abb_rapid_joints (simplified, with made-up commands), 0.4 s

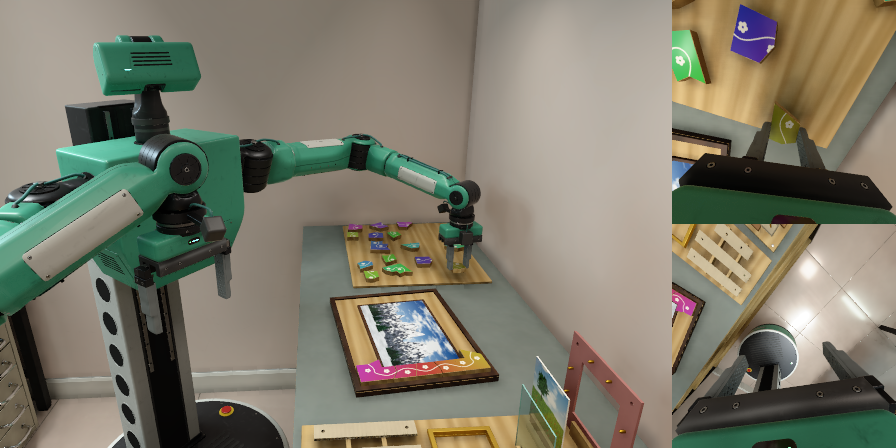R joints 85 49 -58 123 -77 115 -104, 447 -224 293, 0 -1 -100, 0 -100 1, 110. L joints 69 82 -80 89 87 -79 146, 510 619 52, 0 0 -100, 66 75 0, 38. Torso joints 557. Base. Camera 981 -581 638, -57 75 -35, 80 60 -1
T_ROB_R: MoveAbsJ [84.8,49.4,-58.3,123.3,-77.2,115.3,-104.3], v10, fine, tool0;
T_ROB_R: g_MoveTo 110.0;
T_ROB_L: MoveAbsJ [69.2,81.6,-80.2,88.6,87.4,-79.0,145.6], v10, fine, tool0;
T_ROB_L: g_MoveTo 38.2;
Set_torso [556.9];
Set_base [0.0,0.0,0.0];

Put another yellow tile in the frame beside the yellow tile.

T_ROB_L: MoveAbsJ [75.3,78.4,-83.6,91.3,87.1,-81.9,127.1], v150, fine, tool0;
T_ROB_L: g_MoveTo 28.3;
Set_base [0.0,-0.2,0.0];
